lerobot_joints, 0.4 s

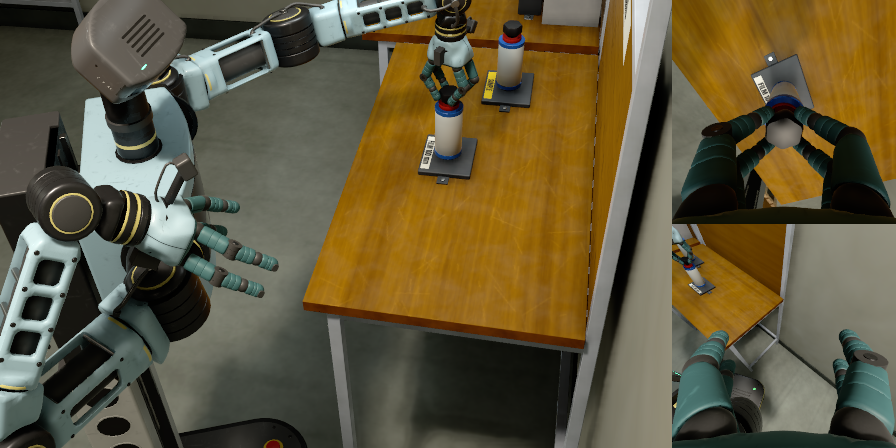R joints 99 136 -9 137 -28 91 -79, 182 -282 447, 77 15 -62, 27 -96 11, 112, tips 19 -66 131, 19 66 131, -19 66 131, -19 -66 131. L joints 90 32 -76 40 -101 100 -40, 619 350 169, 0 0 -100, 68 -73 0, 20, tips 19 18 129, 19 -18 130, -19 -17 129, -19 16 130. Torso joints 699. Base. Camera 220 -1033 1156, 8 73 -68, 98 -17 -7
{"right_j1.pos": 98.8, "right_j2.pos": 136.2, "right_j3.pos": -9.4, "right_j4.pos": 137.3, "right_j5.pos": -28.2, "right_j6.pos": 90.9, "right_j7.pos": -78.7, "right_grip.pos": 100, "right_thumb_x.pos": 18.6, "right_thumb_y.pos": -65.8, "right_thumb_z.pos": 131.2, "right_index_x.pos": 18.6, "right_index_y.pos": 65.7, "right_index_z.pos": 131.2, "right_middle_x.pos": -18.6, "right_middle_y.pos": 65.7, "right_middle_z.pos": 131.2, "right_ring_x.pos": -18.6, "right_ring_y.pos": -65.7, "right_ring_z.pos": 131.2, "left_j1.pos": 90.3, "left_j2.pos": 31.9, "left_j3.pos": -75.7, "left_j4.pos": 39.8, "left_j5.pos": -101.3, "left_j6.pos": 99.5, "left_j7.pos": -39.8, "left_grip.pos": 18, "left_thumb_x.pos": 19.0, "left_thumb_y.pos": 18.0, "left_thumb_z.pos": 129.3, "left_index_x.pos": 18.6, "left_index_y.pos": -17.9, "left_index_z.pos": 130.3, "left_middle_x.pos": -18.6, "left_middle_y.pos": -16.7, "left_middle_z.pos": 129.5, "left_ring_x.pos": -18.6, "left_ring_y.pos": 16.4, "left_ring_z.pos": 129.6, "t1.pos": 698.7, "forward.pos": 0.0, "left.pos": 0.0, "turn_left.pos": 0.0}

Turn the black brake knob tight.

{"right_j1.pos": 98.9, "right_j2.pos": 136.2, "right_j3.pos": -9.6, "right_j4.pos": 137.3, "right_j5.pos": -28.4, "right_j6.pos": 90.9, "right_j7.pos": -78.8, "right_grip.pos": 100, "right_thumb_x.pos": 18.6, "right_thumb_y.pos": -65.8, "right_thumb_z.pos": 131.2, "right_index_x.pos": 18.6, "right_index_y.pos": 65.7, "right_index_z.pos": 131.2, "right_middle_x.pos": -18.6, "right_middle_y.pos": 65.7, "right_middle_z.pos": 131.2, "right_ring_x.pos": -18.6, "right_ring_y.pos": -65.7, "right_ring_z.pos": 131.2, "left_j1.pos": 91.1, "left_j2.pos": 31.5, "left_j3.pos": -77.5, "left_j4.pos": 38.8, "left_j5.pos": -99.7, "left_j6.pos": 99.1, "left_j7.pos": -100.1, "left_grip.pos": 4, "left_thumb_x.pos": 18.5, "left_thumb_y.pos": 10.4, "left_thumb_z.pos": 126.7, "left_index_x.pos": 18.6, "left_index_y.pos": -1.7, "left_index_z.pos": 124.1, "left_middle_x.pos": -18.6, "left_middle_y.pos": -5.1, "left_middle_z.pos": 124.7, "left_ring_x.pos": -18.6, "left_ring_y.pos": 3.3, "left_ring_z.pos": 124.0, "t1.pos": 698.8, "forward.pos": 0.1, "left.pos": 0.1, "turn_left.pos": 0.0}
